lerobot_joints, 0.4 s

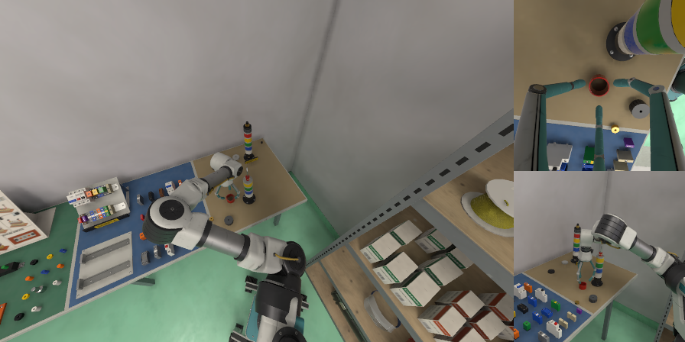R joints 131 -9 110 124 69 62 -34, 419 -504 64, -1 1 -100, -35 94 1, 64, tips 0 -38 199, 33 19 199, -33 19 199. Torso joints 233. Base. Head -74 53. Camera 132 -78 947, 17 -58 -80, -96 -28 0
{"j1.pos": 130.7, "j2.pos": -9.4, "j3.pos": 110.2, "j4.pos": 123.9, "j5.pos": 68.8, "j6.pos": 62.2, "j7.pos": -33.7, "grip.pos": 36, "thumb_x.pos": 0.0, "thumb_y.pos": -38.0, "thumb_z.pos": 198.9, "index_x.pos": 33.3, "index_y.pos": 19.4, "index_z.pos": 199.3, "middle_x.pos": -33.5, "middle_y.pos": 18.7, "middle_z.pos": 198.9, "t1.pos": 233.3, "forward.pos": 0.0, "left.pos": 0.0, "turn_left.pos": 0.0, "pan.pos": -73.8, "tilt.pos": 52.9}

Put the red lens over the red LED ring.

{"j1.pos": 130.4, "j2.pos": -9.3, "j3.pos": 111.2, "j4.pos": 124.6, "j5.pos": 70.6, "j6.pos": 61.0, "j7.pos": -35.0, "grip.pos": 37, "thumb_x.pos": 0.0, "thumb_y.pos": -38.2, "thumb_z.pos": 198.9, "index_x.pos": 33.8, "index_y.pos": 18.8, "index_z.pos": 199.3, "middle_x.pos": -33.8, "middle_y.pos": 18.8, "middle_z.pos": 198.9, "t1.pos": 233.4, "forward.pos": 0.1, "left.pos": 0.0, "turn_left.pos": 0.0, "pan.pos": -73.7, "tilt.pos": 52.9}
